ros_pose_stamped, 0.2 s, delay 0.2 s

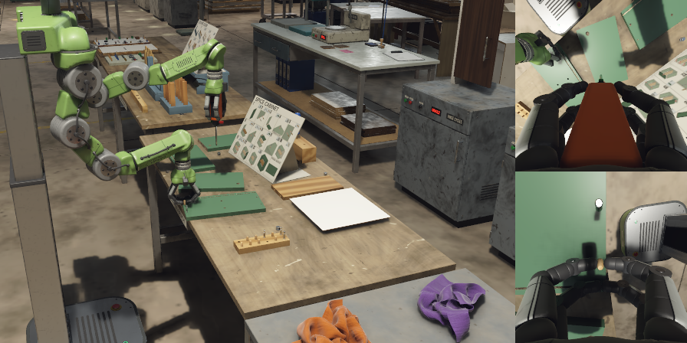R 419 -100 13, -2 0 -100, -99 11 2, 7, tips 18 -11 129, 18 11 129, -18 8 129, -18 -8 129. L 598 35 308, 0 0 -100, 60 80 0, 35, tips 19 25 145, 18 -26 146, -18 -25 146, -18 26 146. Base. Camera -38 -2079 988, 33 86 -39, 93 -36 0
right_pose: {position: {x: 0.4187, y: -0.1000, z: 0.0135}, orientation: {x: 0.666, y: -0.745, z: -0.007, w: 0.010}}
right_gripper: {position: 0.0066}
right_thumb: {thumb_x: 0.0184, thumb_y: -0.0113, thumb_z: 0.1289}
right_index: {index_x: 0.0184, index_y: 0.0113, index_z: 0.1291}
right_middle: {middle_x: -0.0184, middle_y: 0.0077, middle_z: 0.1293}
right_ring: {ring_x: -0.0184, ring_y: -0.0076, ring_z: 0.1293}
left_pose: {position: {x: 0.5979, y: 0.0351, z: 0.3080}, orientation: {x: 0.315, y: 0.949, z: 0.002, w: 0.002}}
left_gripper: {position: 0.0349}
left_thumb: {thumb_x: 0.0194, thumb_y: 0.0249, thumb_z: 0.1453}
left_index: {index_x: 0.0184, index_y: -0.0260, index_z: 0.1457}
left_middle: {middle_x: -0.0184, middle_y: -0.0251, middle_z: 0.1456}
left_ring: {ring_x: -0.0184, ring_y: 0.0256, ring_z: 0.1459}
base: {forward: 0.0000, left: 0.0000, turn_left: 0.000}

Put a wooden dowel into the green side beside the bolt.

right_pose: {position: {x: 0.4181, y: -0.1002, z: 0.0130}, orientation: {x: 0.666, y: -0.746, z: -0.007, w: 0.010}}
right_gripper: {position: 0.0211}
right_thumb: {thumb_x: 0.0184, thumb_y: -0.0200, thumb_z: 0.1305}
right_index: {index_x: 0.0184, index_y: 0.0173, index_z: 0.1296}
right_middle: {middle_x: -0.0184, middle_y: 0.0172, middle_z: 0.1303}
right_ring: {ring_x: -0.0184, ring_y: -0.0171, ring_z: 0.1303}
left_pose: {position: {x: 0.5976, y: 0.0351, z: 0.3090}, orientation: {x: 0.315, y: 0.949, z: 0.002, w: 0.002}}
left_gripper: {position: 0.0201}
left_thumb: {thumb_x: 0.0185, thumb_y: -0.0056, thumb_z: 0.1308}
left_index: {index_x: 0.0174, index_y: 0.0180, index_z: 0.1227}
left_middle: {middle_x: -0.0194, middle_y: 0.0178, middle_z: 0.1226}
left_ring: {ring_x: -0.0194, ring_y: -0.0174, ring_z: 0.1229}
base: {forward: -0.0001, left: 0.0000, turn_left: 0.000}
